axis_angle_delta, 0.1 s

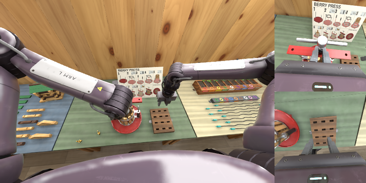R 438 -220 220, 0 1 -100, -2 -100 -1, 44. L 441 44 334, 71 -2 -71, -3 -100 0, 11. Base. Camera 132 -10 779, 61 -6 -79, -10 -99 0

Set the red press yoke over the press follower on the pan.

right position: 0.1 0.0 0.0
left position: 0.0 0.0 0.1; rotation: -0.15 -0.98 0.16 0.1; gripper: 0.0
base: 0.0 0.0 0.0
